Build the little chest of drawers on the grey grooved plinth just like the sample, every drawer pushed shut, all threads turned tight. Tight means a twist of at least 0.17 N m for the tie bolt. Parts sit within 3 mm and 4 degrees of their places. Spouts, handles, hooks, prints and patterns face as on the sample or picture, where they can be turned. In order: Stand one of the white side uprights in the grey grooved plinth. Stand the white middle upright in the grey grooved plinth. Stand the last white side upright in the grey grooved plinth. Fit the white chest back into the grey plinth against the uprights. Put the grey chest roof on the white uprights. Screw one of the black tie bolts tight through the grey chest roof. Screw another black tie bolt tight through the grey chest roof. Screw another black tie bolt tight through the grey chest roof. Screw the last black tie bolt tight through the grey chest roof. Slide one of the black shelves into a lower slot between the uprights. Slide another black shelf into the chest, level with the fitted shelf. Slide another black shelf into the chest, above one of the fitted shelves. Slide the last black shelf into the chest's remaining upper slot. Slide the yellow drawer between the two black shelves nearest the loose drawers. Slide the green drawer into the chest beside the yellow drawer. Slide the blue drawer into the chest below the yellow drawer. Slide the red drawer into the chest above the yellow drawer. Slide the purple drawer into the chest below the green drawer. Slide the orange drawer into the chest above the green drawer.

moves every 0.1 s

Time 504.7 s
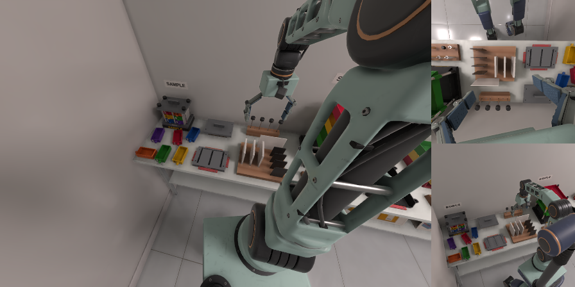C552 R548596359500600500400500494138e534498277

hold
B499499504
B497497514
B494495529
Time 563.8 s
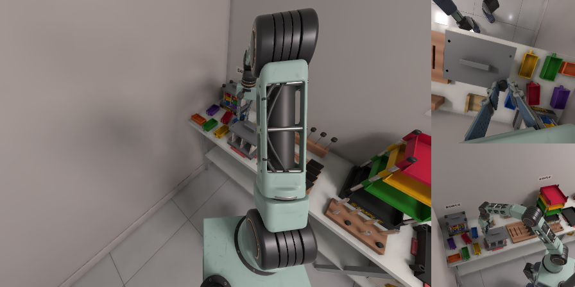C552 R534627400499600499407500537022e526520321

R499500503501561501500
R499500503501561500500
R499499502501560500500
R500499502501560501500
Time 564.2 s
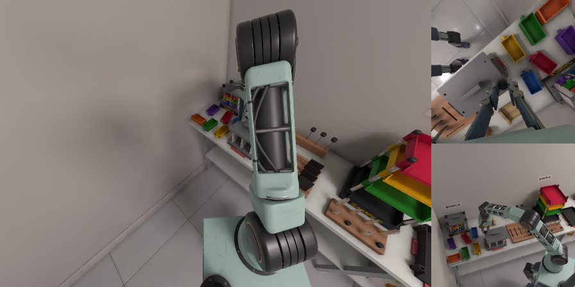C552 R534627400499600499471501596022e520521322

R500499502500560500500
R500499502500560500500
R500499501500561500500
R499499501500561500500
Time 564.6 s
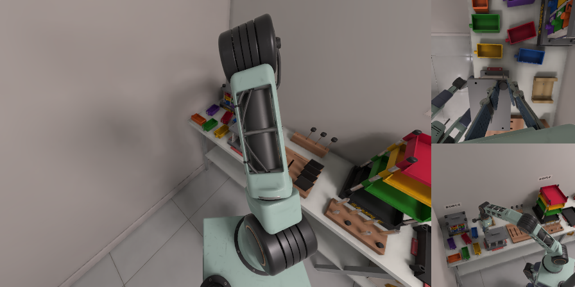C552 R534627400498600499557501582022e514523322

R499499500500559500500
R499499500500559500500
R498498500499559500500
R498498500499556500500
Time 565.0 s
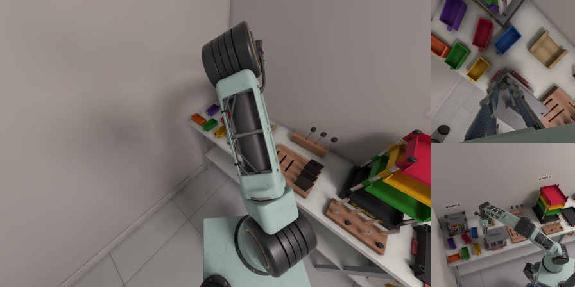C552 R535627400499600500600501509022e507526323

R498498500500535500500
R498498500
hold
hold
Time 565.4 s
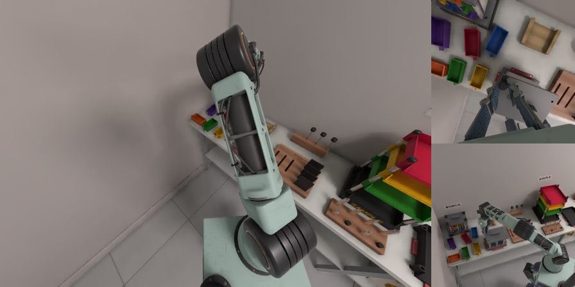C552 R535627400499600500599501487022e504528323

R498498500500482500510
R498498500500464500500
R499498500500451500500e511495499
R499498500500443500500
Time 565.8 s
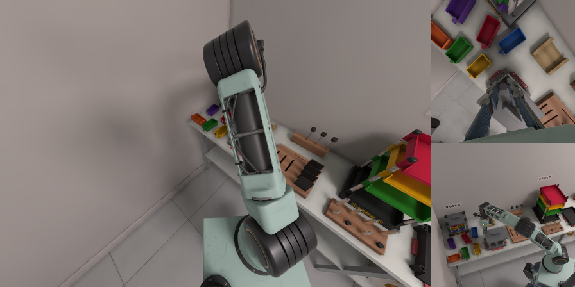C552 R534627400499600499591501542023e507526323

R499498500500440500500
R500499500500440500500
R501501500500440500500
R501500500500440501500
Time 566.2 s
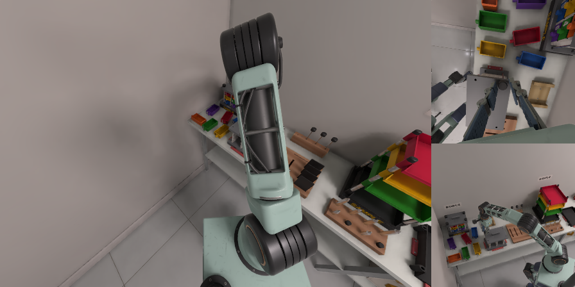C552 R534626401499600499524501597033e514523322

R501500500501440501500
R501500500501441500500
R500500499500440500500
R500500500500440500500
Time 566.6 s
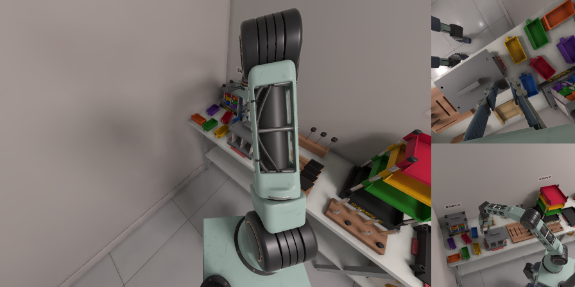C552 R534626400499600499440500580033e521521321

R501500501501440500500
R500500500501440500500
R500500499500441500500
R500500500500441500500
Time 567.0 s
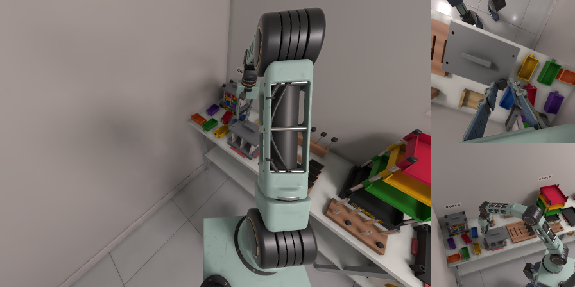C552 R534626400499600500400499503033e528520321

R501500500500441500500
R500500500500441500500
R500500500500440500500
R500500500500441500500
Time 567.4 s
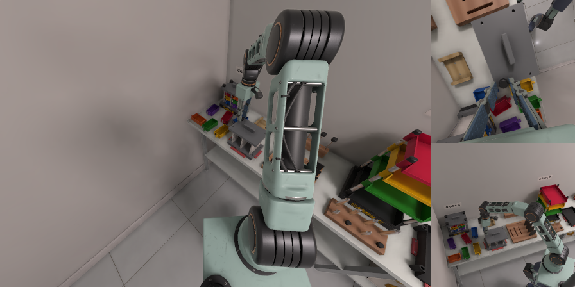C552 R534626401499600499435499424033e534520321

R501500500500440500500
R500500500501440500500
R500501500501440500500
R500500500500441500500
